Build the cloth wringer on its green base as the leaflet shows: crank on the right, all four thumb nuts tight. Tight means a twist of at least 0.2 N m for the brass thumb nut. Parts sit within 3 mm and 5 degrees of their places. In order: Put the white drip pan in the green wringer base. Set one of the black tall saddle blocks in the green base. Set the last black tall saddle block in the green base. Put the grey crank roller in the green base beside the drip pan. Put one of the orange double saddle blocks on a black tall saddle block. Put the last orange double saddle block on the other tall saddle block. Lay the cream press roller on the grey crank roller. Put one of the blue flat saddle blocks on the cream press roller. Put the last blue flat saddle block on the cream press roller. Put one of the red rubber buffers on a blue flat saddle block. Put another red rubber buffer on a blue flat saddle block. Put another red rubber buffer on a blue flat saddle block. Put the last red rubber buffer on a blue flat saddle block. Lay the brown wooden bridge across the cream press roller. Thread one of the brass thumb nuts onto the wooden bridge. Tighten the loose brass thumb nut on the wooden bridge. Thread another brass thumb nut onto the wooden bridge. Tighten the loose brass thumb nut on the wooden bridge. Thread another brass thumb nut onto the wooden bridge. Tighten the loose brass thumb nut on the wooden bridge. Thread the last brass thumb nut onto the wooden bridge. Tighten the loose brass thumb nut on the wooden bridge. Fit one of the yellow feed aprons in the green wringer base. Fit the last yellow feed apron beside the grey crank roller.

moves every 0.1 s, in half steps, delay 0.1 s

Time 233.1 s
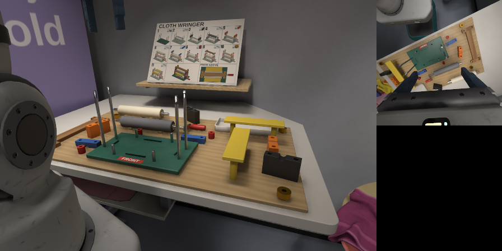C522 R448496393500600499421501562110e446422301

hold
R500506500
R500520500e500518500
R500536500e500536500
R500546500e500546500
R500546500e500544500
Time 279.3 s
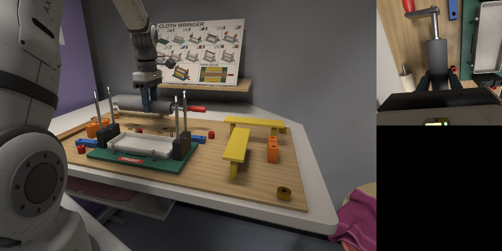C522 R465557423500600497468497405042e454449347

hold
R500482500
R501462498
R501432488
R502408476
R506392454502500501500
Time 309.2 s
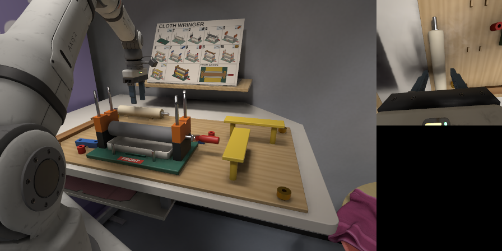C522 R447560461500600499467499406056e446472374

R502546501
R500548500
R500542500
R500528500
R500518500
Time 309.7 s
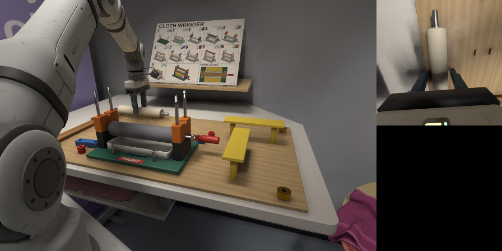C522 R447571462500600497468498405056e446477377

R500508500
hold
hold
R500500500500500500475
hold
hold
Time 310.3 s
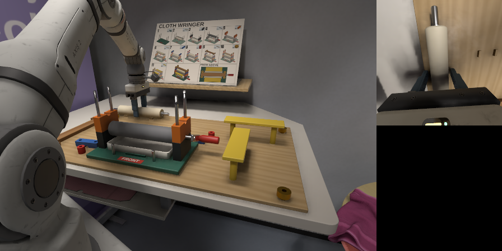C522 R447574462500600498468498405056e446478377

hold
hold
R500500500
R500494500
R500486500
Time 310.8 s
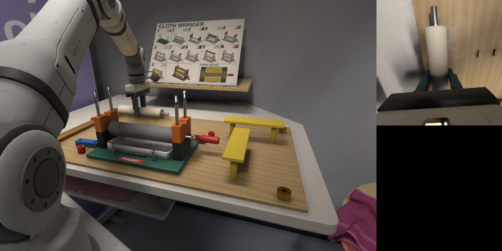C522 R447574461500600497468497405042e446478377

R500466500
R500444500
R500432500
R500436500
R500450500
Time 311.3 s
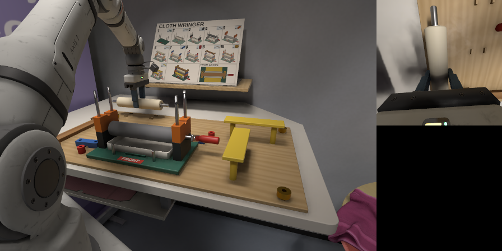C522 R447563462500600498468498405042e446474375

R500468500
R500482500
R501490498
hold
hold
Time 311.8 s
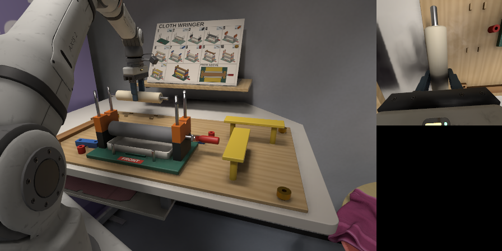C522 R447557462500600497468498405042e446472374

hold
R500484500
R499468498
R502454484
R507448467
R517450436
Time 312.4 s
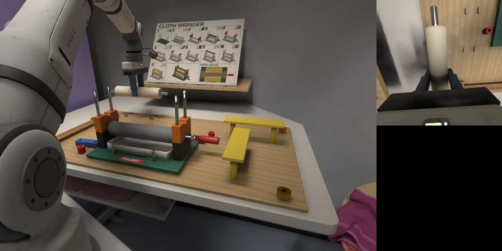C522 R448551460500600497468498405042e446470372

R522454409
R525454389
R527452383500500500500
R529452382
R530454380
